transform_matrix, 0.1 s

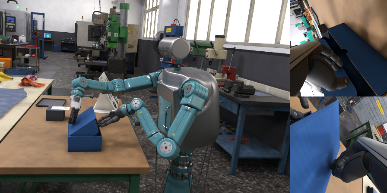R 654 -5 116, 20 4 -98, 11 99 6, 0, tips 13 40 123, 22 47 125, 4 51 125. L 507 46 117, 84 24 -49, -20 97 13, 30, tips 15 -25 124, 21 -70 126, 4 -68 125. Base. Camera 713 1450 577, -29 -94 -20, -96 27 9
right matrix: -0.973 0.113 0.201 0.654 0.123 0.992 0.037 -0.005 -0.195 0.060 -0.979 0.116; gripper: 0.000; thumb: 0.013 0.040 0.123; index: 0.022 0.047 0.125; middle: 0.004 0.051 0.125
left matrix: -0.504 -0.200 0.840 0.507 0.015 0.971 0.240 0.046 -0.863 0.133 -0.487 0.117; gripper: 0.030; thumb: 0.015 -0.025 0.124; index: 0.021 -0.070 0.126; middle: 0.004 -0.068 0.125
base: 0.000 0.000 0.000

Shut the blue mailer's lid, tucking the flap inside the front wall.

right matrix: -0.975 0.111 0.193 0.649 0.119 0.992 0.030 -0.005 -0.188 0.053 -0.981 0.109; thumb: 0.014 0.043 0.122; index: 0.022 0.050 0.125
left matrix: -0.631 -0.182 0.754 0.508 0.011 0.970 0.243 0.046 -0.776 0.162 -0.610 0.112; gripper: 0.031; thumb: 0.015 -0.024 0.124; index: 0.021 -0.069 0.126; middle: 0.004 -0.071 0.126
